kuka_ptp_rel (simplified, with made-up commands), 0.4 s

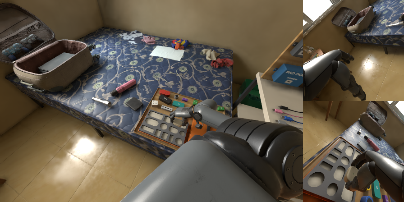R joints -52 48 12 130 60 -41 -23, 298 -401 88, 0 0 -100, 92 39 0, 50, tips 17 13 124, 26 79 125, 6 79 125, -13 42 57. L joints -19 51 33 136 59 -85 14, 419 439 334, 0 0 -100, -100 0 0, 96, tips 17 13 122, 29 -106 123, 6 -107 125, -18 -107 121. Torso joints 473. Base. Head -38 50. Camera 111 -47 724, 51 -40 -76, -62 -79 0

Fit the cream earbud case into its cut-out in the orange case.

R: PTP_REL {A1 3.52, A2 -0.40, A3 -7.58, A4 -1.89, A5 -3.63, A6 1.59, A7 -2.49}
R: GRIP(34.9)
